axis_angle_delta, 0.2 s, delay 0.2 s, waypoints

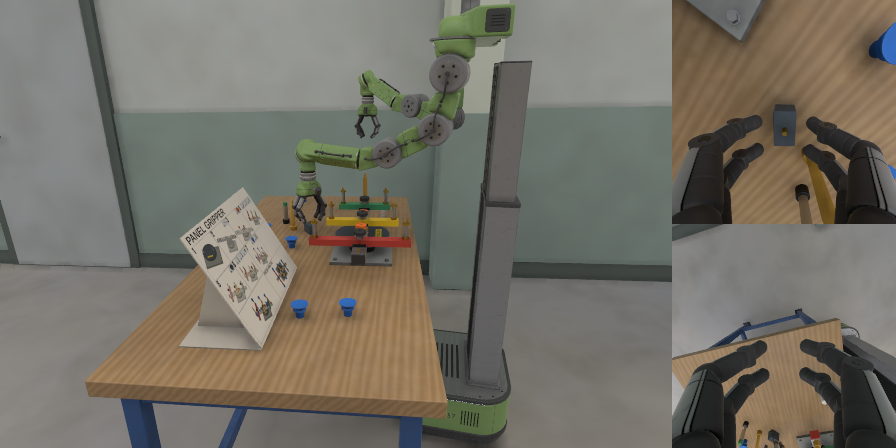R 458 -459 297, 0 0 -100, -100 7 0, 36, tips 18 -26 146, 18 26 146, -18 26 147, -18 -26 147. L 570 139 61, 0 0 -100, 73 68 -1, 48, tips 18 32 147, 18 -32 147, -18 -32 147, -18 32 147. Base. Camera 77 1599 572, 24 -91 -33, -97 -25 -2

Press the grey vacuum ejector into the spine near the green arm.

right position: 0.0 0.0 0.0; gripper: 3.5; thumb: 0.0 0.0 0.0; index: 0.0 0.0 0.0; middle: 0.0 0.0 0.0; ring: 0.0 0.0 0.0
left position: 0.0 -0.1 -2.9; rotation: 0.20 -0.61 0.77 0.7; gripper: 4.8; thumb: 0.0 0.0 0.0; index: 0.0 0.0 0.0; middle: 0.0 0.0 0.0; ring: 0.0 0.0 0.0
base: 0.0 0.0 0.0
